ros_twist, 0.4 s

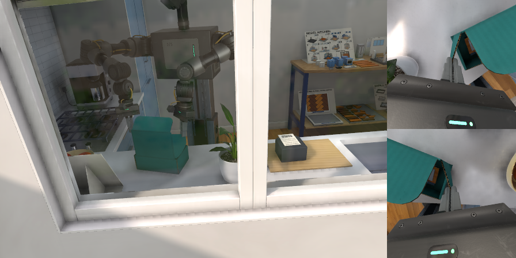R 559 -134 197, 16 10 -98, 54 -84 0, 2. L 562 142 197, 15 -10 -98, -60 -80 -1, 2. Base. Camera 1636 615 779, -84 -33 -43, -32 94 -9

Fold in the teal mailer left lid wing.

right_twist: {linear: {x: -0.021, y: 0.050, z: -0.001}, angular: {x: 0.01, y: 0.00, z: -0.86}}
right_gripper: {position: 0.000}
left_twist: {linear: {x: -0.026, y: -0.054, z: -0.001}, angular: {x: -0.01, y: -0.01, z: 0.94}}
left_gripper: {position: 0.000}
cmd_vel: {linear: {x: 0.000, y: 0.000}, angular: {z: 0.000}}
